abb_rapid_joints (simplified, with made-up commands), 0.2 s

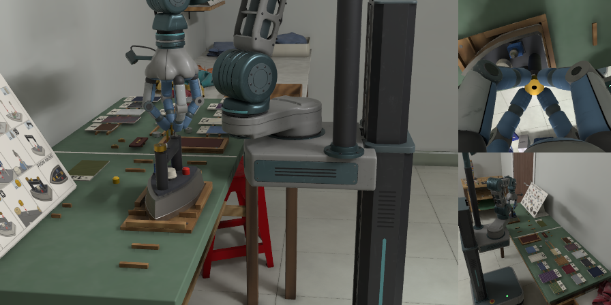R joints -50 4 -28 137 -1 70 -164, 299 267 167, 0 0 -100, -86 -50 0, 18, tips 0 -19 156, 18 0 157, 0 18 157, -19 0 157. Torso joints 580. Base. Camera -12 1470 493, 15 -94 -31, -99 -15 -2
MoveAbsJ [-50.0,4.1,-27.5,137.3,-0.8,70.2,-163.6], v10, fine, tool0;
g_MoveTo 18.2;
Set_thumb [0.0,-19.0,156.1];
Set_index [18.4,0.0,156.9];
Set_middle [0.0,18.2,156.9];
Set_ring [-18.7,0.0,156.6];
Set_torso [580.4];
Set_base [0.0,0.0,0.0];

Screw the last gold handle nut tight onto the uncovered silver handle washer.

MoveAbsJ [-49.9,3.9,-27.2,138.1,-0.8,69.1,-163.7], v30, fine, tool0;
g_MoveTo 3.1;
Set_thumb [0.0,-9.9,152.0];
Set_index [1.4,0.0,147.7];
Set_middle [0.0,1.2,147.6];
Set_ring [-1.6,0.0,147.4];
Set_base [0.0,0.1,0.0];
